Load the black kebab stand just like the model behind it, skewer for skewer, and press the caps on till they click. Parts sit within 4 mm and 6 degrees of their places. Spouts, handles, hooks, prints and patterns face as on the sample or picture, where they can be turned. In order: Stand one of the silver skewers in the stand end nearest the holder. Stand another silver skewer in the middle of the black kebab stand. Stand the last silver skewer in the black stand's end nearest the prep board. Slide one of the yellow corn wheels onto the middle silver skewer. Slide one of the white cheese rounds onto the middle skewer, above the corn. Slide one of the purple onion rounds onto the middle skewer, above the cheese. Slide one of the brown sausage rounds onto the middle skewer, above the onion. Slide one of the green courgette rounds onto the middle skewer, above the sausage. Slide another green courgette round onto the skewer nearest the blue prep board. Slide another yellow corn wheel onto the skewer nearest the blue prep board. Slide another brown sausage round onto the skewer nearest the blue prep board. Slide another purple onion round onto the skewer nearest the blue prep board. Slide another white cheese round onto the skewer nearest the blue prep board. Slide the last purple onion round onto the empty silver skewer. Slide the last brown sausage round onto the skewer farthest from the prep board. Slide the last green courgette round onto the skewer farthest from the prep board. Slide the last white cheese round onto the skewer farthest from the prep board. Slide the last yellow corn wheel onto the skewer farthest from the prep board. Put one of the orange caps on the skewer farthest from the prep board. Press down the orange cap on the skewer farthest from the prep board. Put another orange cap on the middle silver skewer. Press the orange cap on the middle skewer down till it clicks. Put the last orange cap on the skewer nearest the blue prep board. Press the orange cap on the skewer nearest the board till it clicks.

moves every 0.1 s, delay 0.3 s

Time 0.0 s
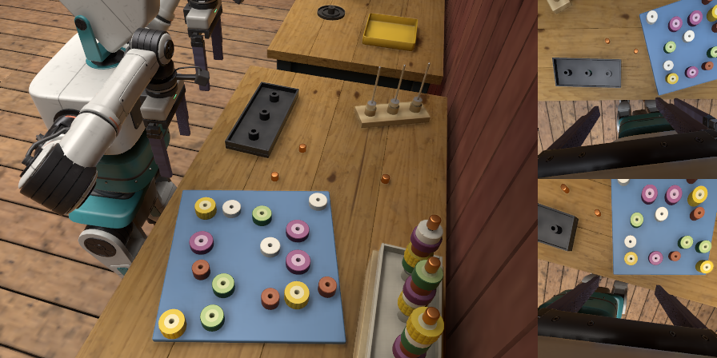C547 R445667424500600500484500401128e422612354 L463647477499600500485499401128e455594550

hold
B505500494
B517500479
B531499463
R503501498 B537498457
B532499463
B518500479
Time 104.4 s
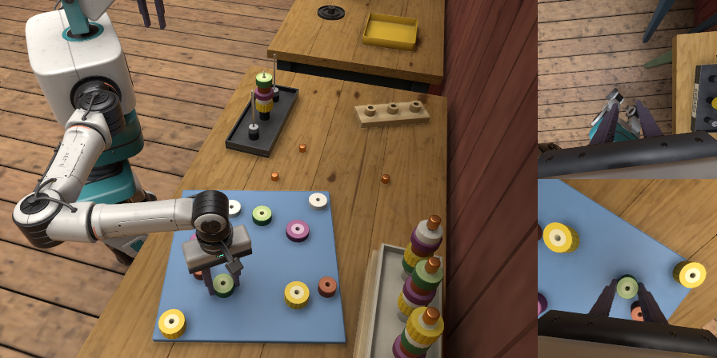C547 R472713365500600500406500465046e398651366 L409662566501600500597499477040e359613619

R500496500
R500487501
R501477504
R502471517
R504470533e510489501
R505479546e510484501
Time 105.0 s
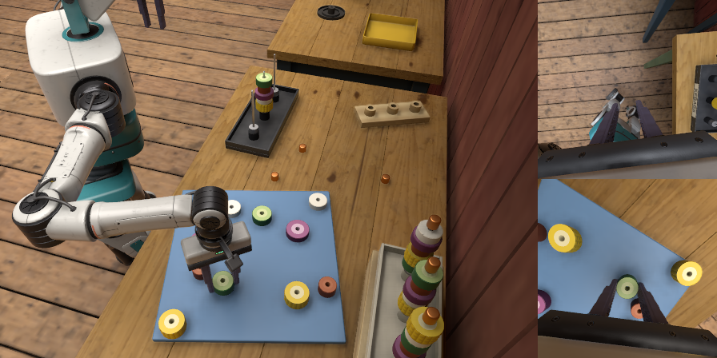C547 R472709366500600500406500465046e398650366 L409661566501600500597499477040e359613619

R505490553e515489501
R506495555
R506496555
R506496555
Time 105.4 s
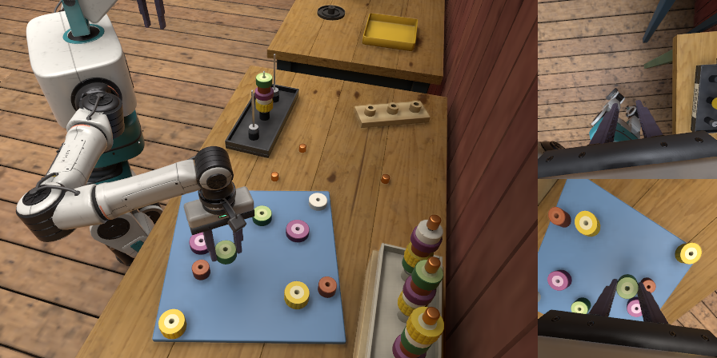C547 R474698381500600500406500465046e401646366 L409661566501600500597499477040e359614619

R505496556
R506495556
R506495555
R506494554
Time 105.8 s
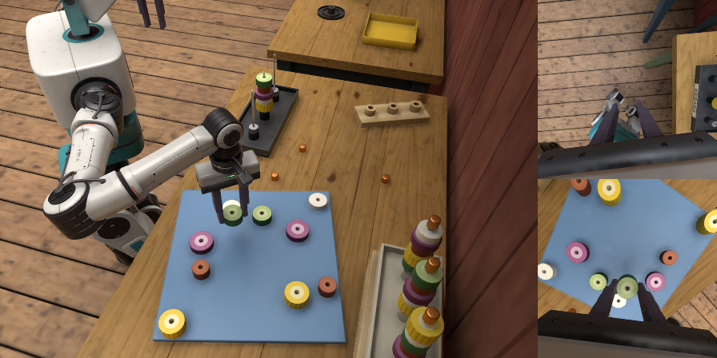C547 R477697405500600499406500465046e413645367 L409662566501600500597499477040e359614619

R506491554
R506486553e554512530
R505482552e550505535 Le500499500
R505477549e543493536 Le500500499
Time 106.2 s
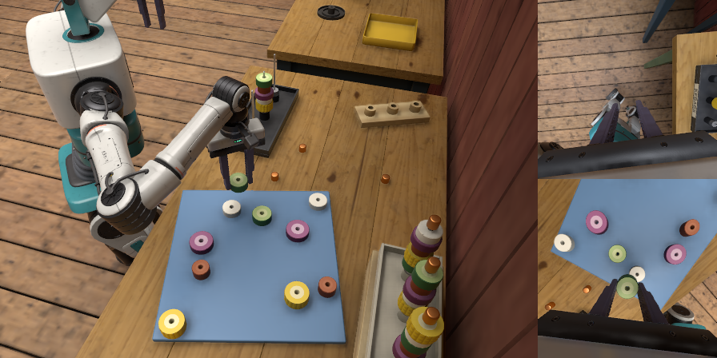C547 R480694429500600499406500465046e433650372 L409661566501600500597499477040e359614619

R505473545e535480535
R504469544e529474534
R504468544e525468538
R505468545e521468539
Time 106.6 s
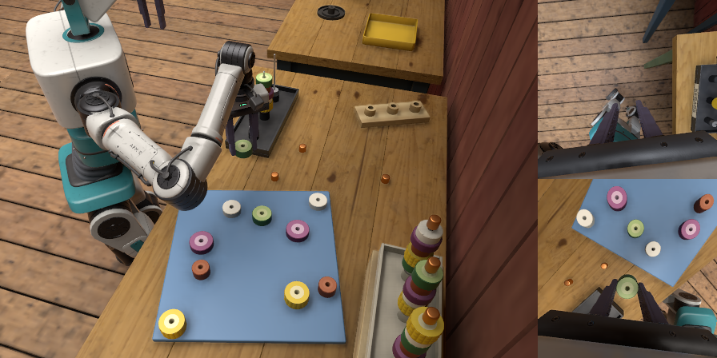C547 R482685451500600500406500465046e455652387 L409662566501600500597499477040e359614619

R505469546e517469540
R505472547e512468541
R505475548e505463540
R504485543e500466534
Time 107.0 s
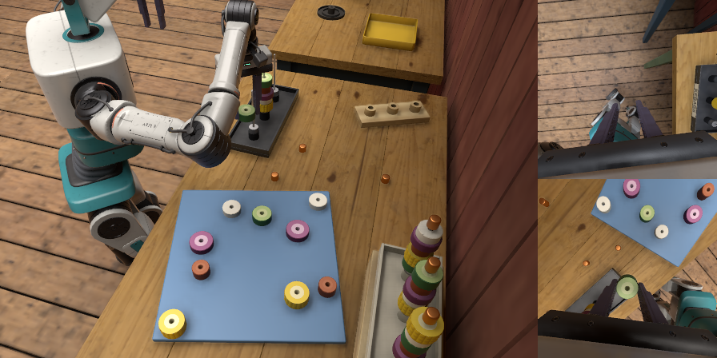C547 R484673468500600499406500465046e467639404 L409661566501600500597499477040e359614619

R503497535e498475526
R503506521e497486513
R502509508e498495502
R500507501e498498497
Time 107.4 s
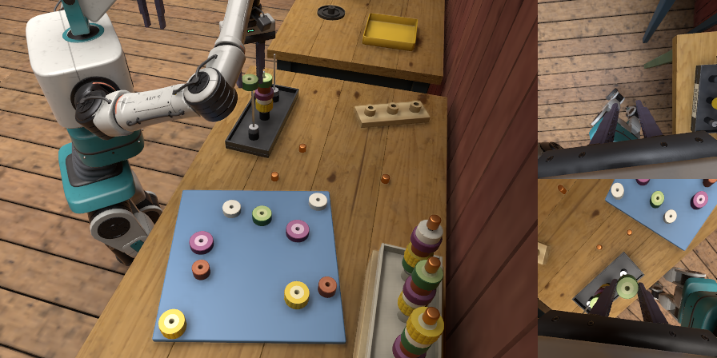C547 R486663490500600499406499465046e470624421 L409661566501600500597499477040e359614619

R500504499e498497496
R500502500e498498498
hold
hold
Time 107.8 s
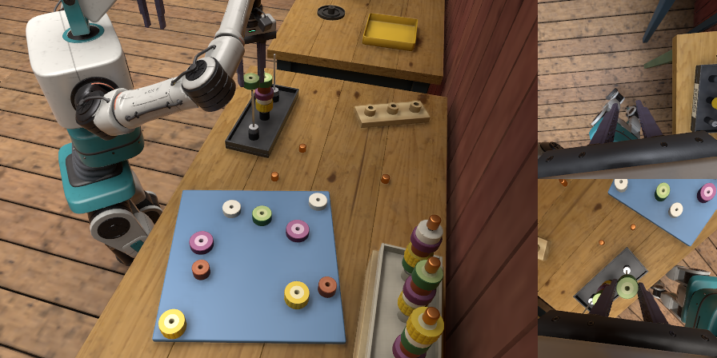C547 R487666494500600500406500465046e469620425 L409662566501600500597499477040e359614619

hold
R501507500
R502516500
R501523500
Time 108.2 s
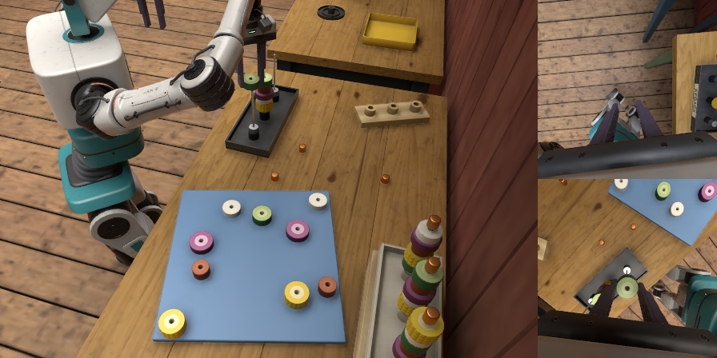C547 R487666494500600500406500465046e468619424 L409661566501600500597499477040e359614619

R500526500
R500531500
R500537500
R500540500e504513495
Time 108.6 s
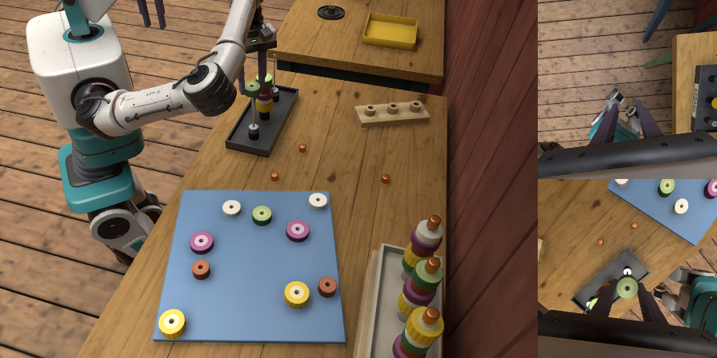C547 R487673494500600500407500464046e469622423 L409661566501600500597499477040e359614619

R500540500
R500539500
R500537500
R501529500
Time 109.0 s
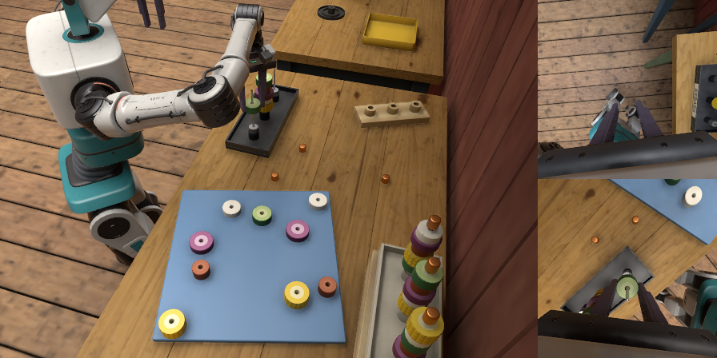C547 R487689494500600500406500465046e471627421 L409661566501600500597499477040e359614619

R500520500
R500510500
hold
hold
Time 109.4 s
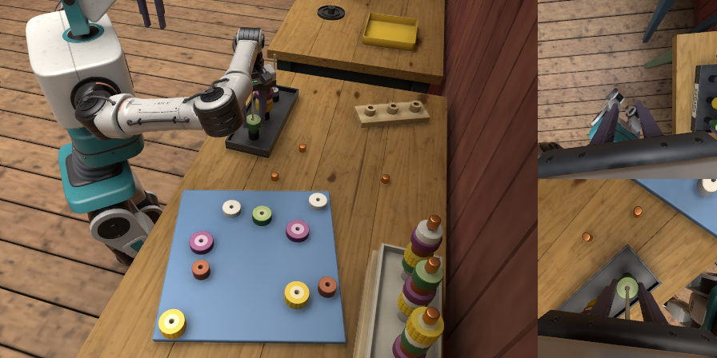C547 R487702494500600500407500465046e473633421 L409662566501600500597499477040e359614619

R500503499500500501512
R500500499500500501515
hold
R500500500
hold
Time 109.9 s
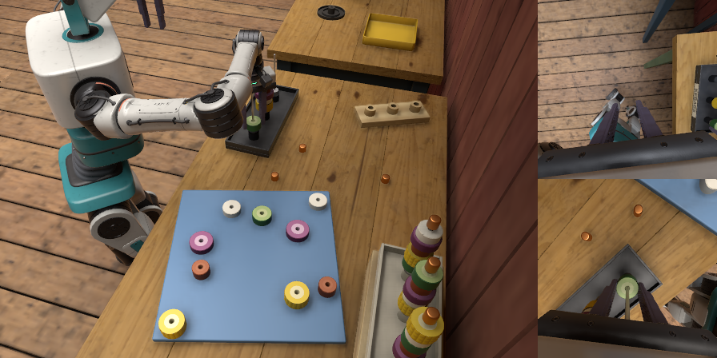C547 R487703494500600500407500464046e473634420 L409662566501600500597499477040e359614619

R500497500
R500488500
R500476500
R500461501e495482502
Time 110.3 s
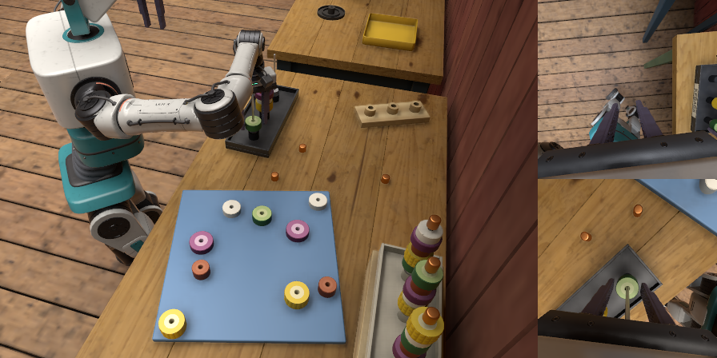C547 R487703494500600500407500464061e473634420 L409661566501600500597499477040e359614619

R500450500e493476504
R500445499
R499447496499500500505
R495458482
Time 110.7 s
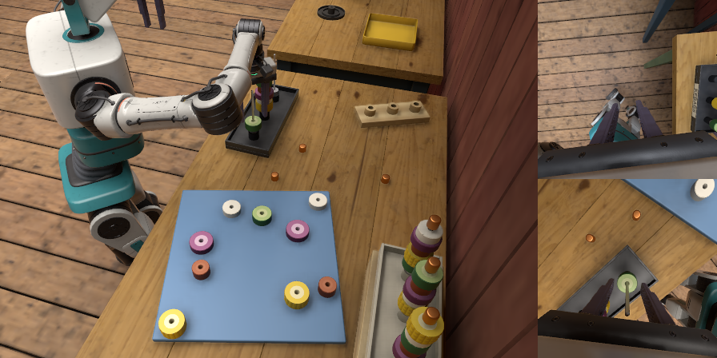C547 R487693494500600500407500465061e472630420 L409662566501600500597499477040e359614619

R491472466
R489491454
R488508450500500500500
R488519450
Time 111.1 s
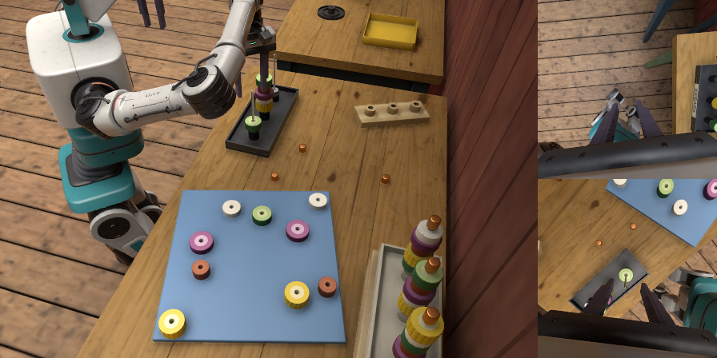C547 R487673493500600500407500464061e469622420 L409662566501600500597499477040e359614619

R488524451
R488528453
R488529455
R488529455
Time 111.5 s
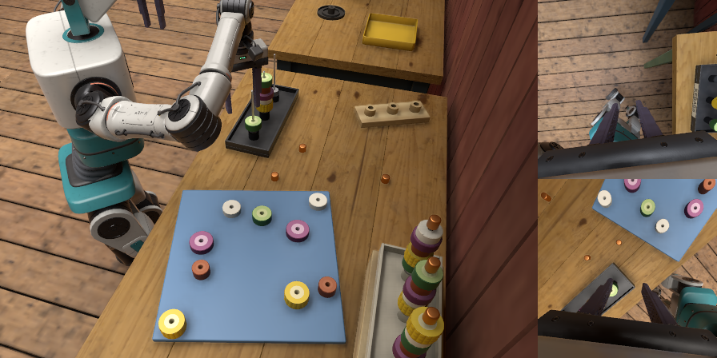C547 R481672470500600500407501464066e462628401 L409661566501600500597499477040e359614619

R488527453
R488524451
R488519451
R487514451
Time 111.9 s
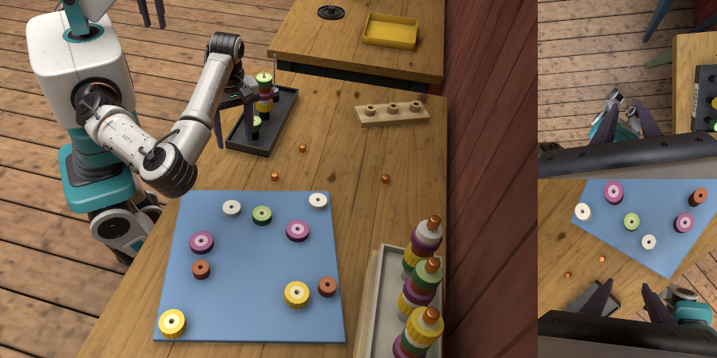C547 R476685450500600500407500464066e450642383 L409661566501600500597499477040e359614619

R488510452
R488507451e455519486
R487504448e450507488
R486502446e446499490
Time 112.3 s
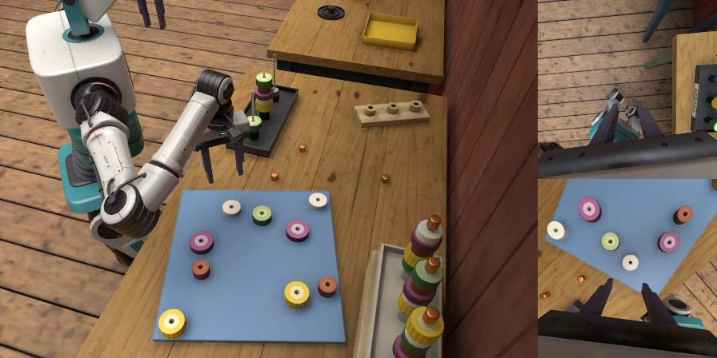C547 R470693428500600501407500464066e431656371 L409661566501600500597499477040e359614619

R486502446e448493494
R487502447e450487497
R487502447e455481501
R487501446e458476504 Le500498500
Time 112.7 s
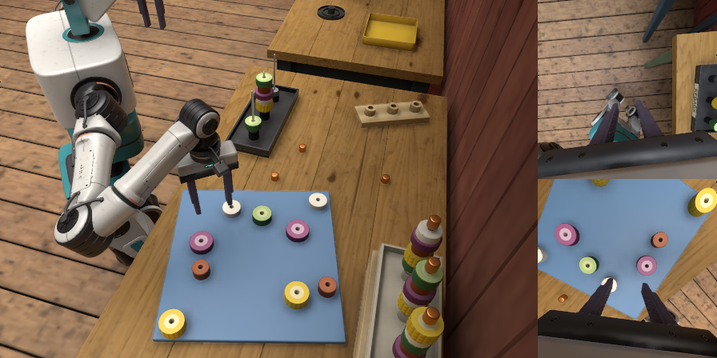C547 R464696406500600501407500464066e409661366 L409661566501600500597499477040e359613619

R487502446e463470507
R487502446e471475507
R487502447e480486506
R487504447e486496504
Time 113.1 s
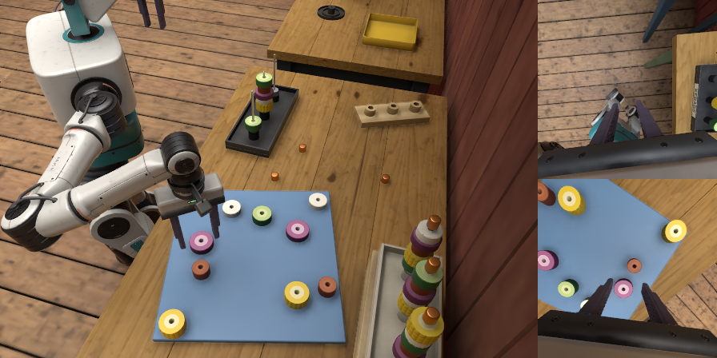C547 R458697383500600501406500465066e389653367 L409661566501600500597499477040e359614619

R487505447e493501502
R489508454e496501501
R491513465e499503500
R495514479e499505500
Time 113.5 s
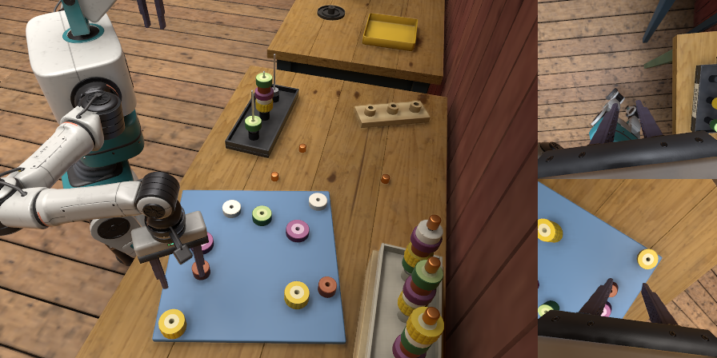C547 R452698359500600501406500465066e379646369 L409662566501600500597499477040e359614619

R499512492e499504500
R500508499e499503500
R500505500
hold
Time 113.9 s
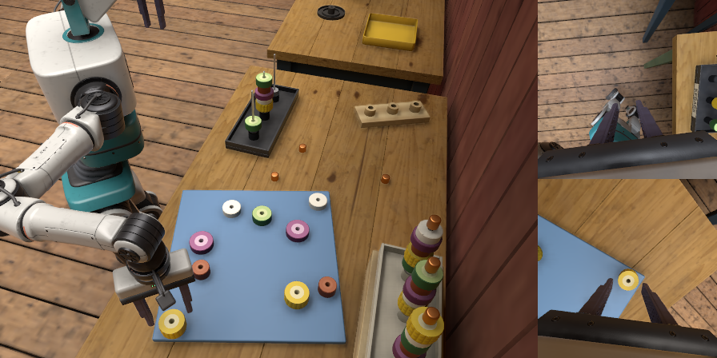C547 R448702343500600501407500465066e379647369 L409662566501600500597499477040e359614619

hold
hold
R500509501
R500518502
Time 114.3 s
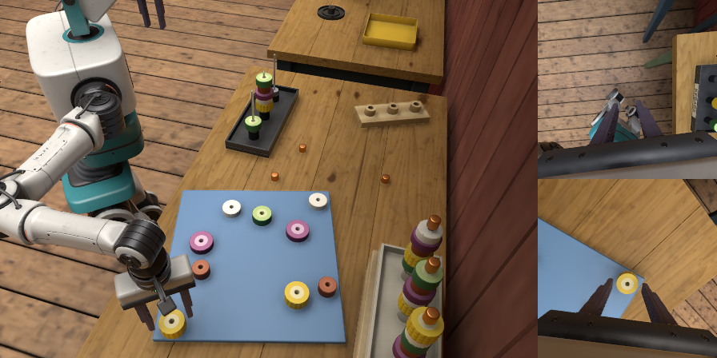C547 R448705343500600500407500464066e378648369 L409662566501600500597499477040e359614619

R499521501
R500519500
R500511500
hold
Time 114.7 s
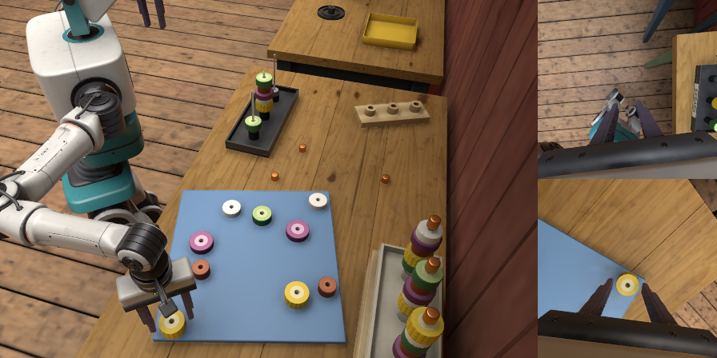C547 R448709343500600500407500465066e378649369 L409662566501600500597499477040e359614619

R500500500
R500500500500500500494
hold
hold
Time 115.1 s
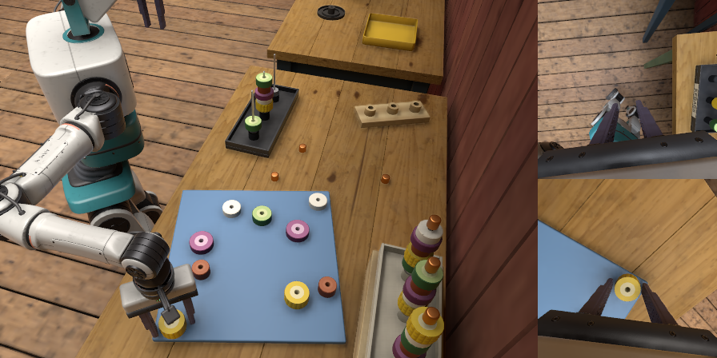C547 R448714343500600500407500464066e377650370 L409661566501600500597499477040e359614619

hold
R500500500500500500494
hold
R500500500500500500494
hold
R500500500500500500494
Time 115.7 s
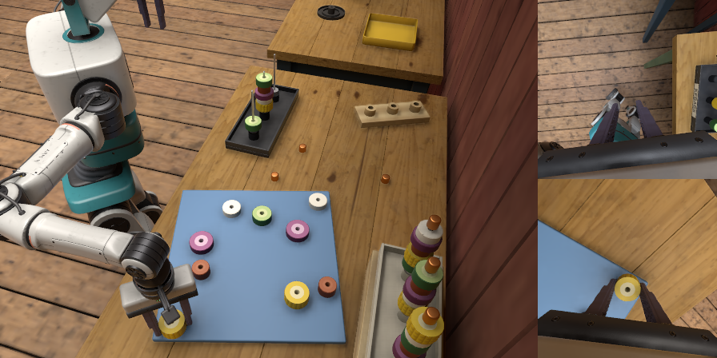C547 R448714343500600500407500465054e377650370 L409661566501600500597499477040e359614619

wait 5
R500497500
R500487501e500500500
R501477504
R505471517
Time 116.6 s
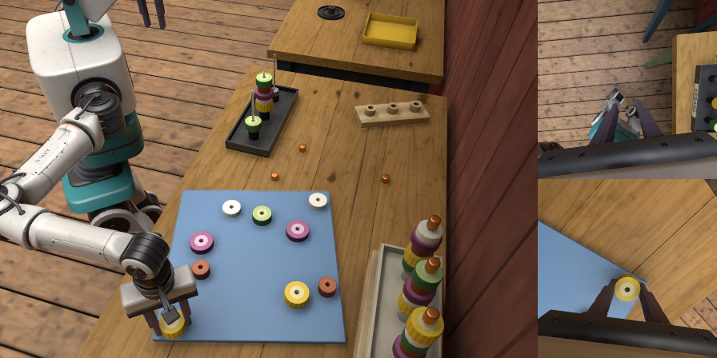C547 R448714343500600500407500465051e377650369 L409661566501600500597499477040e359614619

R509471533
R511480545
R513490552e506500498
R514495554e509501497
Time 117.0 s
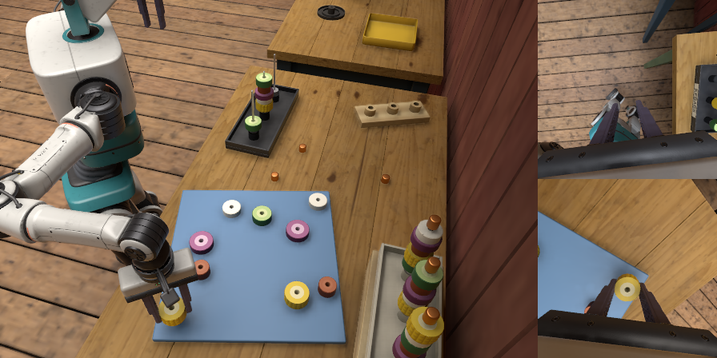C547 R449705346500600500406500465051e378648370 L409661566501600500597499477040e359614619

R514497555e514500496
R514497555e518493496
R515496554e523485497
R514497555
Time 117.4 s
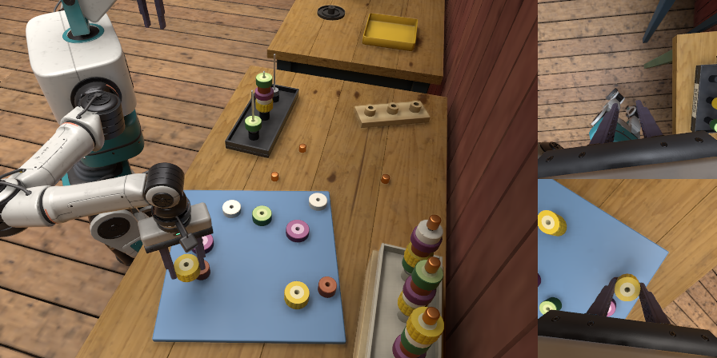C547 R455699371500600499407499465051e380646369 L409662566501600500597499477040e359614619

R514497555
R514496554
R514496554
R515496555
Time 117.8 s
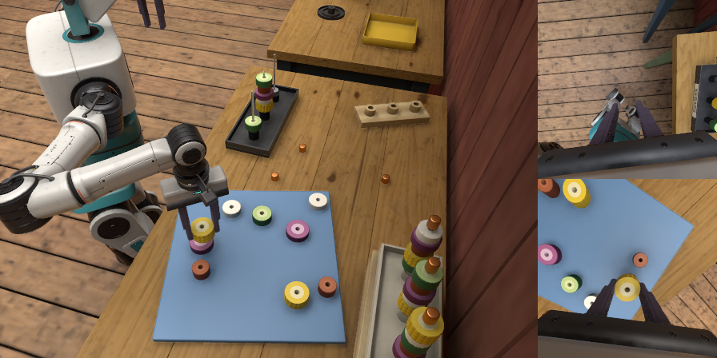C547 R461697394500600499407499465051e391642367 L409662566501600500597499477040e359614619

R515496555
R514493554
R513489553
R513484551
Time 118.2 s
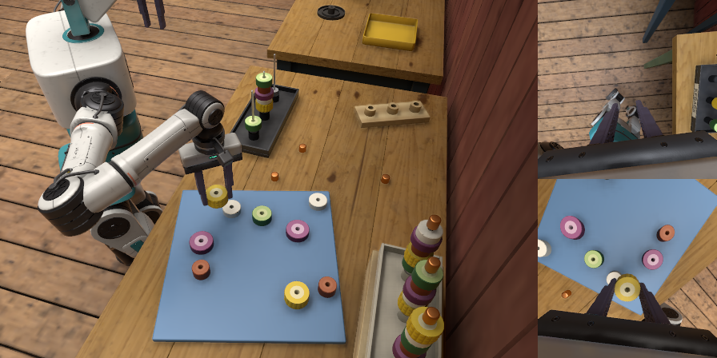C547 R467696415500600499407499464051e411643367 L409661566501600500597499477040e359614619

R513480549501500500500e561513537 Le501500500
R511479543e546495534 Le501500500
R509479536e532483529
R508479533e526479528
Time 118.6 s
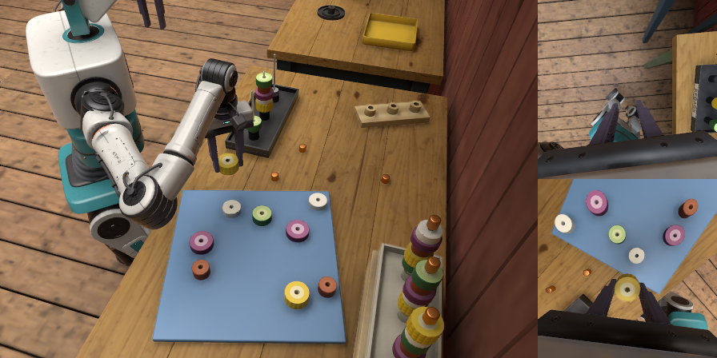C547 R473690441500600500407500465051e441653377 L409661566501600500597499477040e359614619

R510475538e526476532
R511472544e525470538
R512471547e520465539
R512472547e514461540
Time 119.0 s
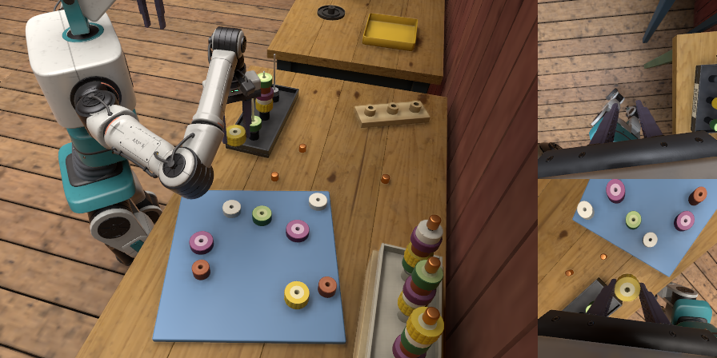C547 R477680457499600500406499465051e458647391 L409662566501600500597499477040e359613619

R512474547e508460540
R512479547e503461540
R511489542e499468535
R509498533e498478527
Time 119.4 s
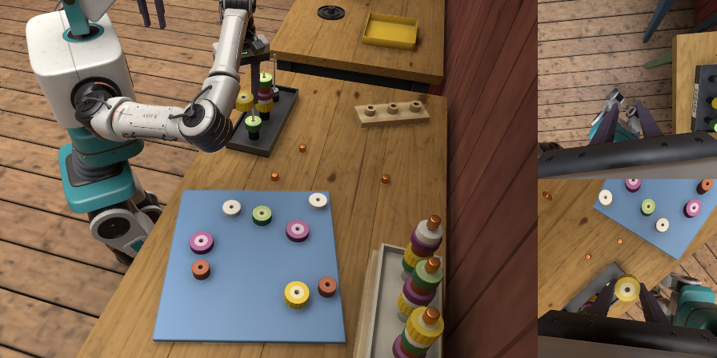C547 R483668477499600499406499465051e468632408 L409661566501600500597499477040e359614619

R505506518e500491513
R502509506
R500508500
R500504500
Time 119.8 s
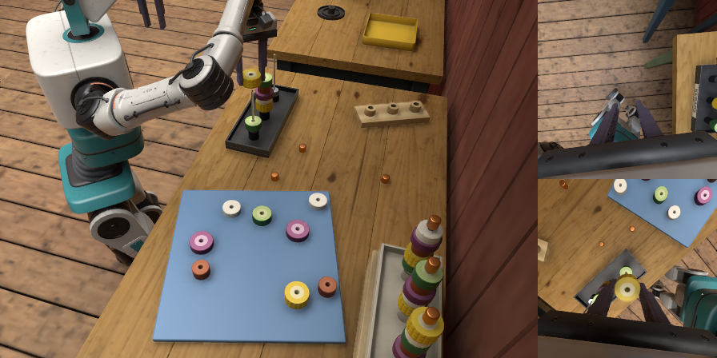C547 R487664493499600499406499465051e468618424 L409662566501600500597499477040e359614619

hold
hold
hold
R500502499
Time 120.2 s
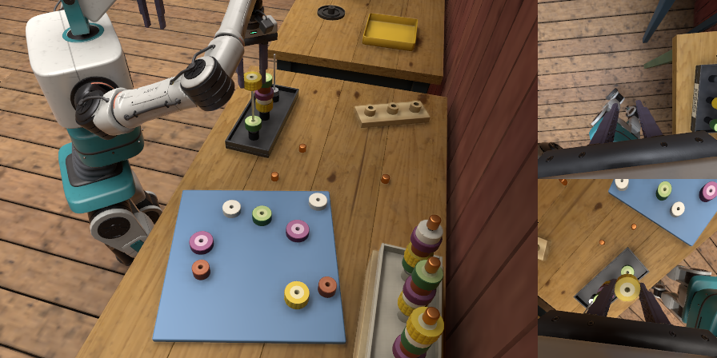C547 R487667494500600500406500465051e468619424 L409662566501600500597499477040e359614619

R500508500
R499514500
R499519499
R500522499
R500528500
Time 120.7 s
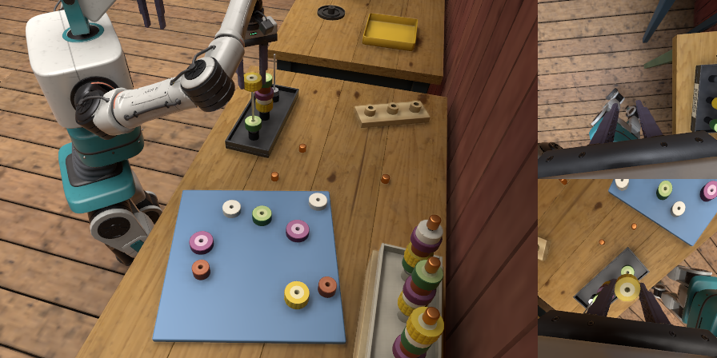C547 R487668494500600500407500464051e469619424 L409661566501600500597499477040e359614619

R500538499
R501542499
R501542499
R500541499e503512497
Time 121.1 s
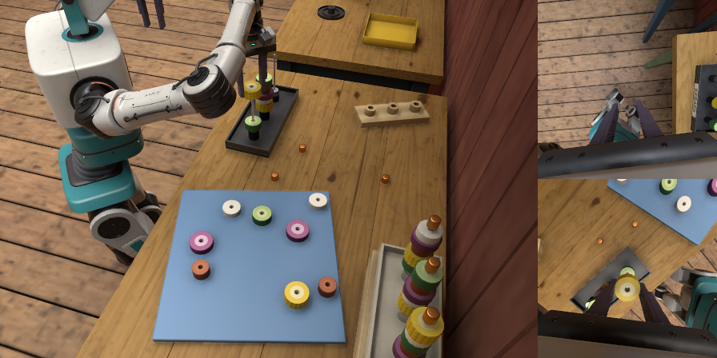C547 R487676494501600501407501464051e470623422 L409661566501600500597499477040e359613619

R500538499
R500530500
R500523500
R500515499
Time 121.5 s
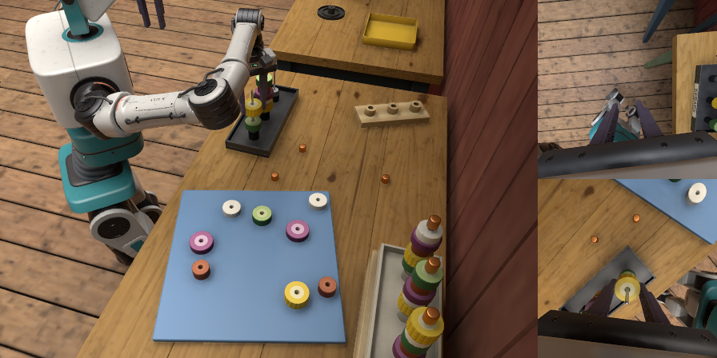C547 R487691494500600501407500464051e472629421 L409662566501600500597499477040e359614619

hold
hold
R500510500
R500509500499500501511
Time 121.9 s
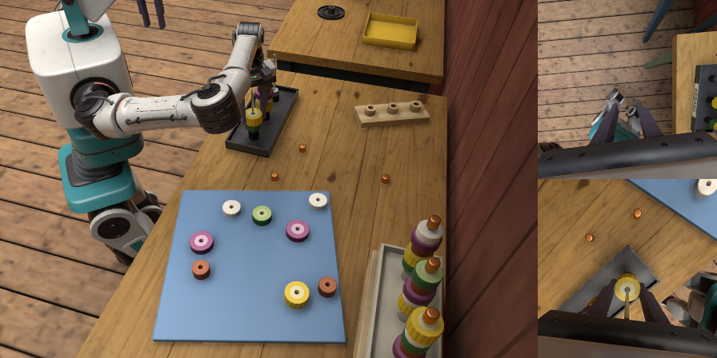C547 R487698494500600500407501465051e472631420 L409661566501600500597499477040e359614619

R500506500
R500502500500500501515
R500501500
hold
